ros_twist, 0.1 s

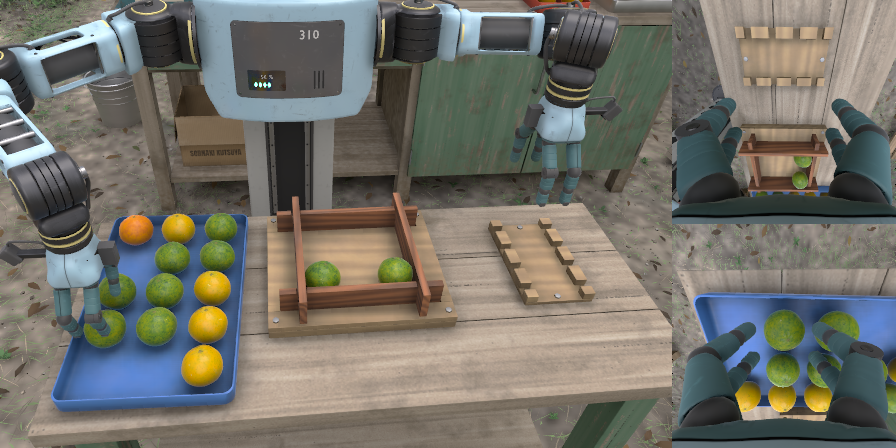R 504 -295 79, 0 0 -100, -100 -1 0, 57, tips 19 -37 131, 19 37 131, -19 37 131, -19 -37 131. L 379 388 201, 0 0 -100, 100 1 0, 100, tips 19 58 131, 19 -58 131, -19 -58 131, -19 58 131. Base. Camera 1055 -17 692, -76 9 -65, 10 99 3

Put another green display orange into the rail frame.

right_twist: {linear: {x: -0.001, y: 0.012, z: -0.064}, angular: {x: 0.00, y: 0.00, z: 0.00}}
right_gripper: {position: 0.051}
right_thumb: {thumb_x: 0.000, thumb_y: 0.052, thumb_z: 0.000}
right_index: {index_x: 0.000, index_y: -0.056, index_z: 0.000}
right_middle: {middle_x: 0.000, middle_y: -0.056, middle_z: 0.000}
right_ring: {ring_x: 0.000, ring_y: 0.054, ring_z: 0.000}
left_twist: {linear: {x: 0.000, y: 0.000, z: 0.000}, angular: {x: 0.00, y: 0.00, z: 0.00}}
left_gripper: {position: 0.099}
left_thumb: {thumb_x: 0.000, thumb_y: 0.000, thumb_z: 0.000}
left_index: {index_x: 0.000, index_y: 0.000, index_z: 0.000}
left_middle: {middle_x: 0.000, middle_y: 0.000, middle_z: 0.000}
left_ring: {ring_x: 0.000, ring_y: 0.000, ring_z: 0.000}
cmd_vel: {linear: {x: 0.000, y: 0.000}, angular: {z: 0.00}}
